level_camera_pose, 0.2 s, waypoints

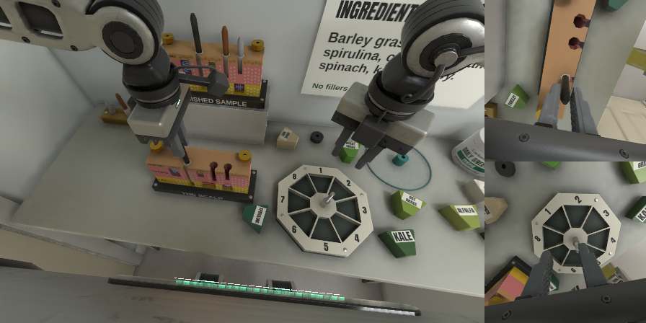R 198 315 218, 0 100 0, 78 0 -62, 35. L -117 313 238, 0 100 1, -14 1 -99, 16. Base. Head 5 57. Camera 481, 0 84 54, 100 0 0
R549579304500600500578500438035 L471578309500600501486501401016 B500500500 E500500

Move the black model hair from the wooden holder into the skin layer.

L471578309500600501486501401024 B499500500 E498498
